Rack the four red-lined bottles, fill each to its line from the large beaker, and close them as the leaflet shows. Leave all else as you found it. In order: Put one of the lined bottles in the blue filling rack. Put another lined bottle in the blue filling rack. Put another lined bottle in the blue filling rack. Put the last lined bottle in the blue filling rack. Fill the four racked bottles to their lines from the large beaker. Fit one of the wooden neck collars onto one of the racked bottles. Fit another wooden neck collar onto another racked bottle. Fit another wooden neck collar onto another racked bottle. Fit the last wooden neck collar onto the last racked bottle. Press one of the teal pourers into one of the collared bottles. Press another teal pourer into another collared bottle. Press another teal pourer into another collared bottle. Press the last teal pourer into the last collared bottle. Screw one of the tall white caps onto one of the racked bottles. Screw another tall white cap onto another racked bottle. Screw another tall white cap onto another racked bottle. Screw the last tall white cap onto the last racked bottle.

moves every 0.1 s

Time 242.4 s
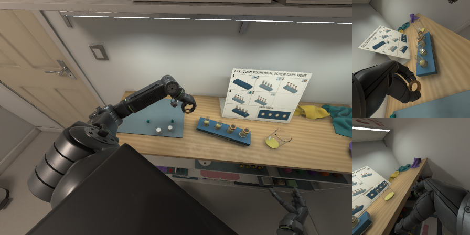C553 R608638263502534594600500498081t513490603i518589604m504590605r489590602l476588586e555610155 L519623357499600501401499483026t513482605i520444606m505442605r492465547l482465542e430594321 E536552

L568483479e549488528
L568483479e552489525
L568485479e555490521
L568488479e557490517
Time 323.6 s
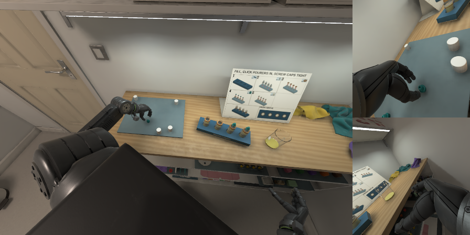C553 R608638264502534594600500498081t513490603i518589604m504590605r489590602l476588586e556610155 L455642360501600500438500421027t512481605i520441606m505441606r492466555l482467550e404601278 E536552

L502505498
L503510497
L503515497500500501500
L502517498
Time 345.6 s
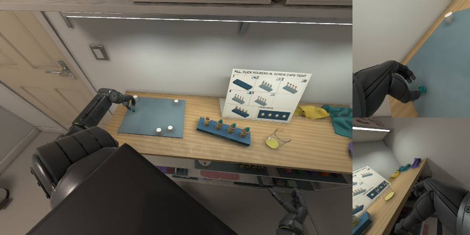C553 R608638263502534594600500498081t513490603i518589604m504590605r489590602l476588586e555610155 L426642383500600500469500405027t513480604i520441605m505441605r492466555l482467550e404598288 E536552

hold
hold
hold
hold
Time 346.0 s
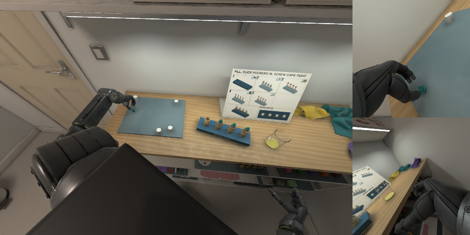C553 R608638263502534594600500498081t513490603i518589604m504590605r489590602l476588586e555610155 L426642383500600500469500405027t513480604i520441605m505441605r492466555l482467550e404598288 E536552

hold
hold
hold
hold
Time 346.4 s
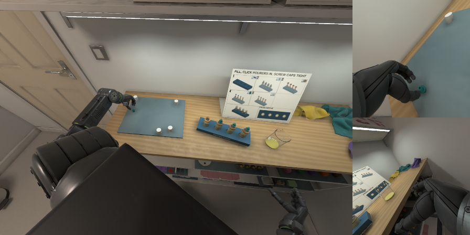C553 R608638263502534594600500498081t513490603i518589604m504590605r489590602l476588586e555610155 L426642383500600500469500405027t513480604i520441605m505441605r492466555l482467550e404598288 E536552

hold
hold
L502504498
L503509497
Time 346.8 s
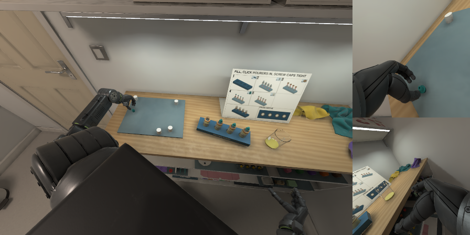C553 R608638263502534594600500498081t513490603i518589604m504590605r489590602l476588586e555610155 L427642383500600500469500405027t513480604i520441605m505441605r492466555l482467550e404598288 E536552

L503514497
L503517497499500500500
L502514498
L501510498
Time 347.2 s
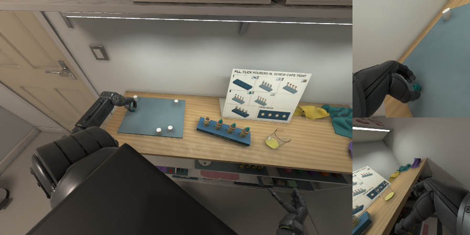C553 R608638263502534594600500498081t513490603i518589604m504590605r489590602l476588586e555610155 L427648382500600500469500405027t513480604i520441605m505441605r492466555l482467550e406599288 E536552

L500505499
hold
hold
hold
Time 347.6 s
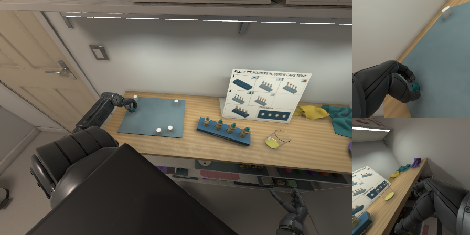C553 R608638264502534594600500498081t513490603i518589604m504590605r489590602l476588586e555610155 L427649382500600499469500405027t513480604i520441605m505441605r492466555l482467550e406600288 E536552

hold
hold
hold
hold
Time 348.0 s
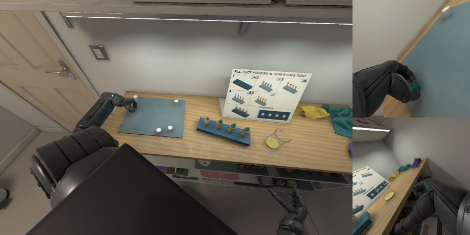C553 R608638263502534594600500498081t513490603i518589604m504590605r489590602l476588586e555610155 L427649382500600499469500405027t513480604i520441605m505441605r492466555l482467550e406600288 E536552

hold
hold
hold
hold
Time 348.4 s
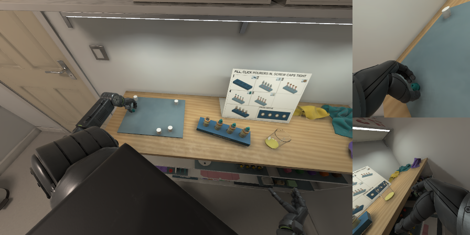C553 R608638263502534594600500498081t513490603i518589604m504590605r489590602l476588586e555610155 L427649382500600499469500405027t513480604i520441605m505441605r492466555l482467550e406600288 E536552

hold
Lt500499500m500501500
Lt500495500i500504500m500505500
hold
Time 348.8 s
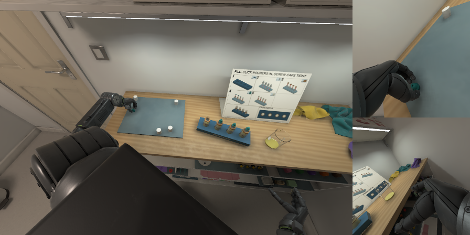C553 R608638263502534594600500498081t513490603i518589604m504590605r489590602l476588586e555610155 L427649382500600499469500405022t513478604i520443605m505444605r492466555l482467550e406600288 E536552

Lt500496500i500504500m500505500
Lt500496500i500504500m500505500
Li500504500m500505500
Lt500496500i500504500m500505500
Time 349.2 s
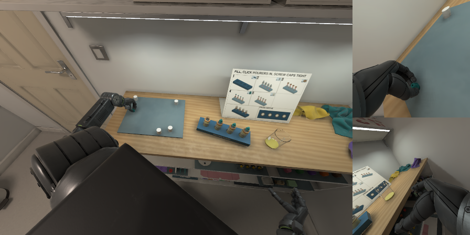C553 R608638263502534594600500498081t513490603i518589604m504590605r489590602l476588586e555610155 L427649382500600499469500405012t513473604i520448605m505450605r492466555l482467550e406600288 E536552

Lt500496500i500504500m500505500
Lt500501500i500504500m500500499
Li500504500m500500499
Li500504500
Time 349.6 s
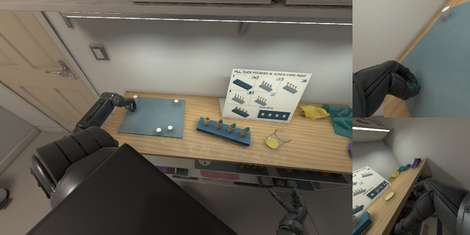C553 R608638264502534594600500498081t513490603i518589604m504590605r489590602l476588586e555610155 L427649382500600499469500405010t513474605i520453605m505450605r492466555l482467550e406600288 E536552

Li500505500
Li500505500
Lt500496499i499501499m500501500
Lt500493499r500500498l500500498
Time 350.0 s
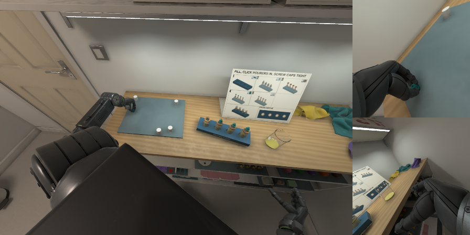C553 R608638264502534594600500498081t513490603i518589604m504590605r489590602l476588586e555610155 L427649382500600499469500405008t512474604i520455605m505450605r492466555l482467550e406600288 E536552

L501493499500501501500i499500499m500502499l501500498
L503483498500503501500t501495499i500502499r500500497
L511472496500507500500i499504499m500503499l501500498
L522464493500511500500t501496499
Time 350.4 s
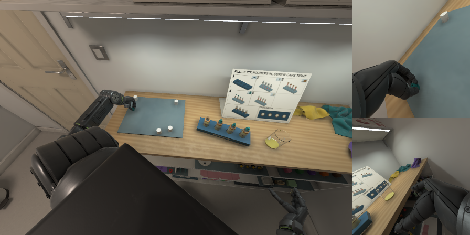C553 R608638263502534594600500498081t513490603i518589604m504590605r489590602l476588586e555610155 L429644382500600499465499406006t513472604i520454605m505451605r492466552l483467548e405599288 E536552

L537463489500514500500i499504499r500499498
L550466486500517500500t501494498l500499499
L560472483500518500500t501493498i499504499m500503499l500499499
L565478482500519500500r499499498l500500498
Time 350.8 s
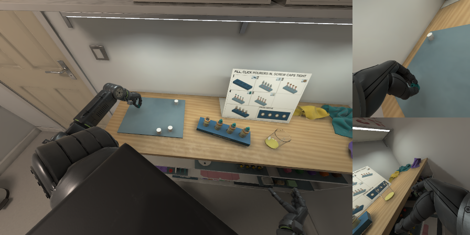C553 R608638264502534594600500498081t513490603i518589604m504590605r489590602l476588586e555610156 L443634378499600500450499414006t513471604i520455605m506451605r492465551l482466546e403596290 E536552

L568483481500520499500i499505498l500500498
L569486481500520499500
L569489480500520499500r500500499l500499499
L570489480500520499500
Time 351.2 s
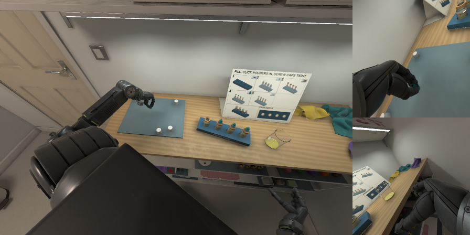C553 R608638264502534594600500498081t513490603i518589604m504590605r489590602l476588586e555610155 L464630373499600500433500426005t513472604i520455605m506452605r491465549l482466544e405595295 E536552

L570490480499520499500
L570490480499520499500
L569489481500520499500
L569489481500520499500
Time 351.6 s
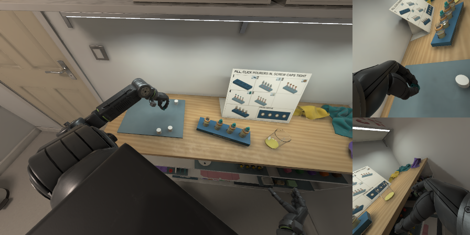C553 R608638263502534594600500498081t513490603i518589604m504590605r489590602l476588586e555610155 L485627367499600500419499441005t513472604i520455605m506452605r492465549l482466544e411595304 E536552

L570489480500520499500e533502533
L570489480500520499500e536499535
L570489480500519499500e538496536
L570489481500519499500e541494535
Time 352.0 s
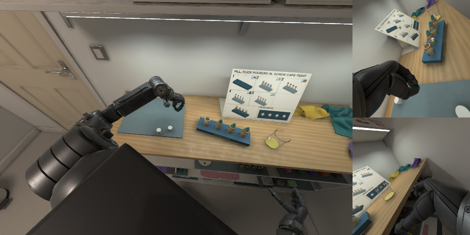C553 R608638263502534594600500498081t513490603i518589604m504590605r489590602l476588586e555610155 L506624361499600500409499459005t513472604i520455605m506452605r492465549l482466544e421595314 E536552

L570489481500519499500e545494534
L569490480500520499500i499503499m499504498e549493532
L569491480500520499500e553495528
L568493480501520499500e554494525
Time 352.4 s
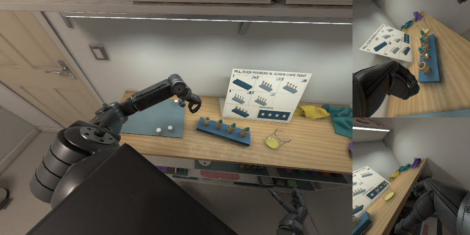C553 R608638263502534594600500498081t513490603i518589604m504590605r489590602l476588586e555610155 L524622356499600499403499476005t513472604i520455605m505452605r492465549l482466544e435593324 E536552

L563496482501518499500e553496519
L555500485501516499500
L541505488500512500500
L526510492500508500500
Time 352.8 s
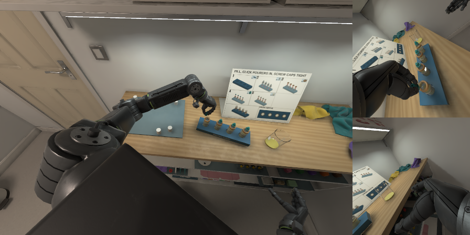C553 R608638263502534594600500498081t513490603i518589604m504590605r489590602l476588586e555610155 L543622351499600500400499495005t513472604i520455605m505452604r492465549l482466544e450593329 E536552

L514511495
Lt499495499i500503499m500502500
hold
Lr500500501l500500501
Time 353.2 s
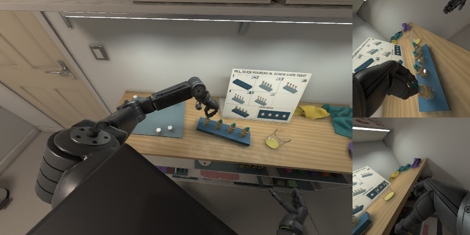C553 R608638263502534594600500498081t513490603i518589604m504590605r489590602l476588586e555610155 L545624350499600500400499497005t512472604i520456605m505452605r492465549l482466544e454594329 E536552

Li499502500
hold
hold
hold
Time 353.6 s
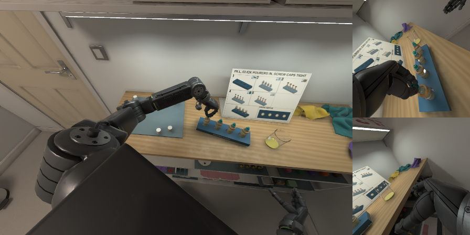C553 R608638263502534594600500498081t513490603i518589604m504590605r489590602l476588586e555610155 L546624350499600500400499497005t512471605i520456606m505451605r492465550l482466545e454594329 E536552

hold
hold
hold
hold
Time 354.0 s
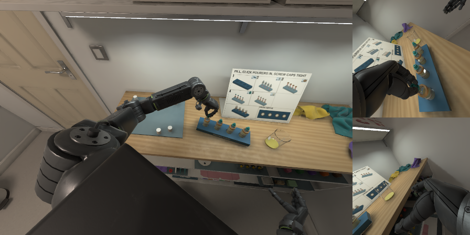C553 R608638263502534594600500498081t513490603i518589604m504590605r489590602l476588586e555610155 L546624350499600500400499497005t512471605i520456606m505451605r492465550l482466545e454594329 E536552

hold
hold
hold
hold
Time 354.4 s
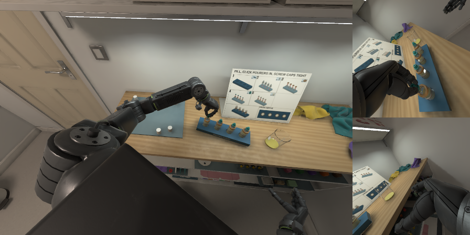C553 R608638263502534594600500498081t513490603i518589604m504590605r489590602l476588586e555610155 L546624350499600500400499497005t512471605i520456606m505451605r492465550l482466545e454594329 E536552

hold
L499500499500500498500
L498501500499500496500
L498502500498500495500
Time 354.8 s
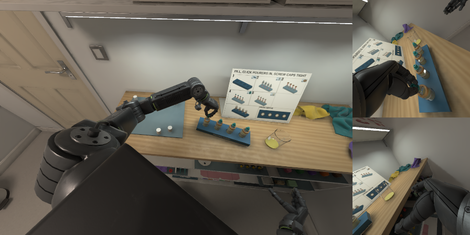C553 R608638263502534594600500498081t513490603i518589604m504590605r489590602l476588586e555610155 L545624351501600500400501497005t512471605i520456606m505451605r492465550l482466545e453594328 E536552

L497503500497500494500
L498504500497500495500t501496499i500502499m500504498
L498505499498500496500
L499505500
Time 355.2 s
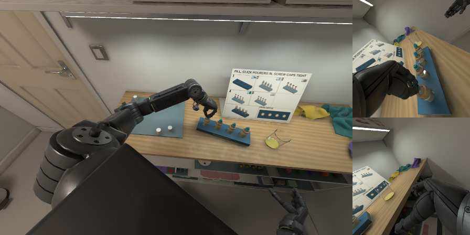C553 R608638263502534594600500498081t513490603i518589604m504590605r489590602l476588586e555610155 L545626351506600497400506497005t513472605i520456605m505452605r492465550l482466545e451595327 E536552

L499506499
L499506499
L499505499
L500505499
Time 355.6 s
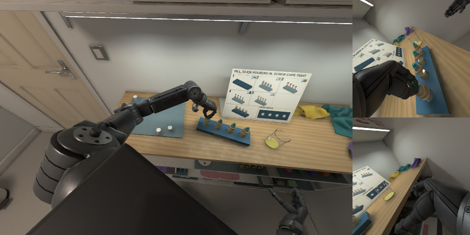C553 R608638263502534594600500498081t513490603i518589604m504590605r489590602l476588586e555610155 L545627351507600497400507497005t513472605i520456605m505452605r492465550l482466545e451596327 E536552

L500505499
L500505499
L499506499
L499508500t500494498i499502499
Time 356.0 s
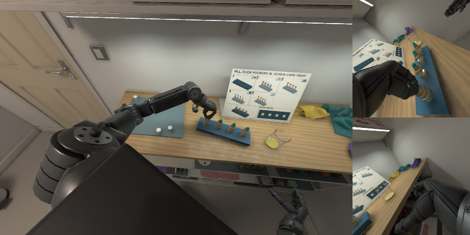C553 R608638264502534594600500498081t513490603i518589604m504590605r489590602l476588586e555610156 L545628351507600497400507497005t513472605i520456605m505452604r492465550l482466545e451596327 E536552

L499509500t500493498
L499509500r500500499l500500499
hold
hold
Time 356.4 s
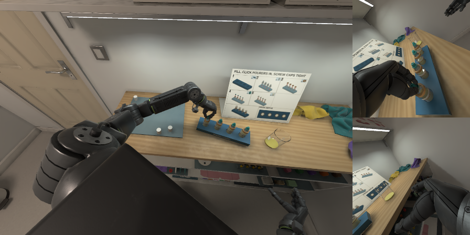C552 R608638264502534594600500498081t513490603i518589604m504590605r489590602l476588586e555610156 L546629351507600497400507497005t513472604i520456605m505452604r492465549l481466544e451597327 E536552

hold
hold
hold
hold
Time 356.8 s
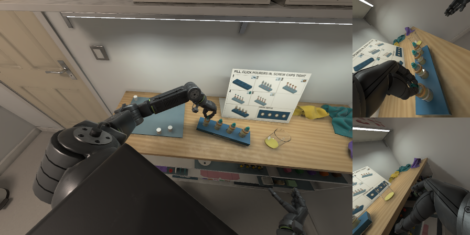C552 R608638264502534594600500498081t513490603i518589604m504590605r489590602l476588586e555610156 L546629351507600497400507497005t513472604i520456605m505452604r492465549l481466544e451597327 E536552

hold
hold
hold
hold
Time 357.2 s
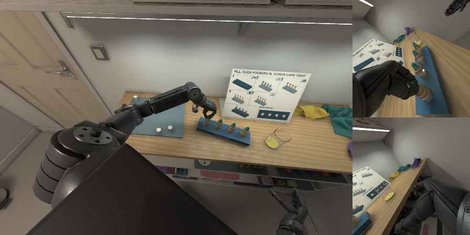C552 R608638264502534594600500498081t513490603i518589604m504590605r489590602l476588586e555610156 L546629351507600497400507497005t513472604i520456605m505452604r492465549l481466544e451597327 E536552

hold
hold
hold
hold
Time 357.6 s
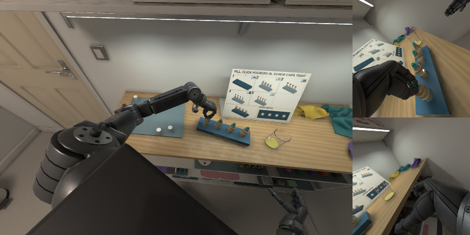C552 R608638264502534594600500498081t513490603i518589604m504590605r489590602l476588586e555610156 L546629351507600497400507497005t513472604i520456605m505452604r492465549l481466544e451597327 E536552

hold
hold
Rr501496501
Ri501500500r500477499l501488505
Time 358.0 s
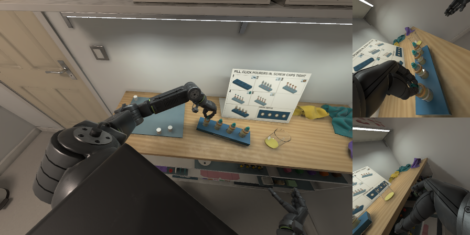C552 R608638264502534594600500498081t513490603i518589604m504590605r489587603l476587586e555610156 L546629351507600497400507497005t513472604i520456605m505452604r492465549l481466544e451597327 E536552

Ri502500500m501500500r501450481l504462502
Rm502500500r502451460l506447481
Rr504472457l504460462
Rl504484466
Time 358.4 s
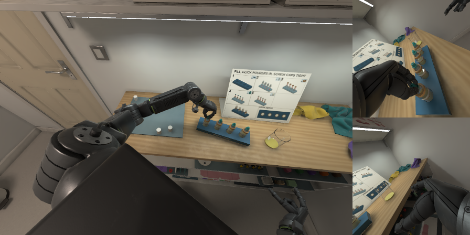C552 R608638264502534594600500498081t513490603i520589604m505590605r492534561l482531562e555610156 L546629351507600497400507497005t513472604i520456605m505452604r492465549l481466544e451597327 E536552

Rr500500490l500500483
Rl500502495
Rr500500498l500501497
Rr500500499
